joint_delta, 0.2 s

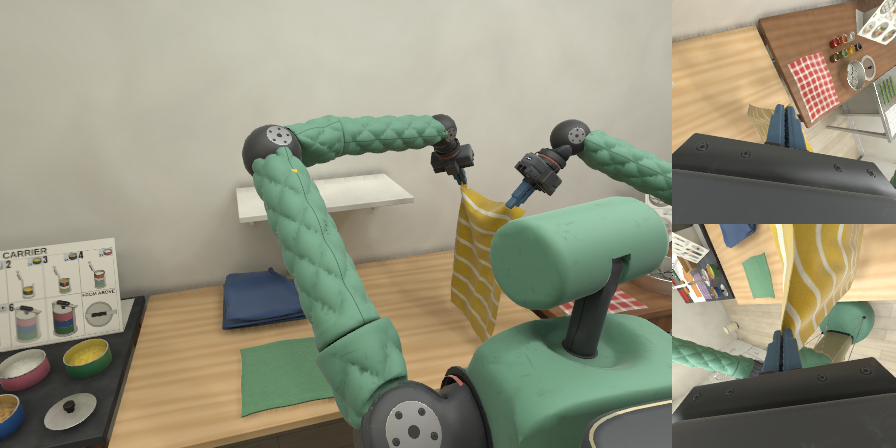R joints 108 65 -73 121 135 -79 60, 557 -204 460, -5 64 -77, 6 -76 -64, 2. L joints 130 20 -108 94 121 -48 39, 777 -172 460, 30 -53 -79, -56 -77 31, 2. Torso joints 576. Base. Camera -326 397 850, 90 -15 -41, -17 -98 -2

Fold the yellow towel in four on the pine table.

R500500500500500500500499 L500500500500500500500501 B500500500
